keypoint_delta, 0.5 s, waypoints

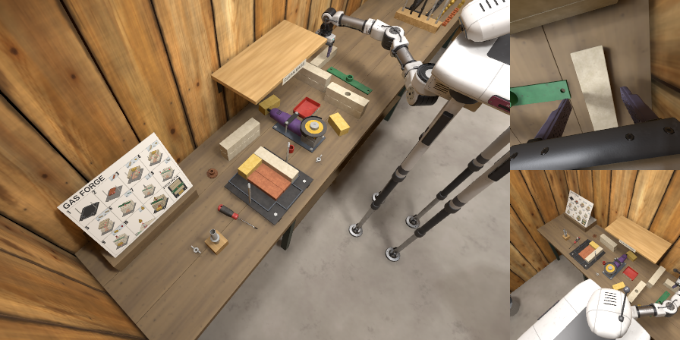R 387 1156 1562, 0 100 -1, -76 1 65, 80. Base. Camera 1252, -1 85 53, 100 1 0

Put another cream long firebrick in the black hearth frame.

R504553506499500501498499500 B500500500
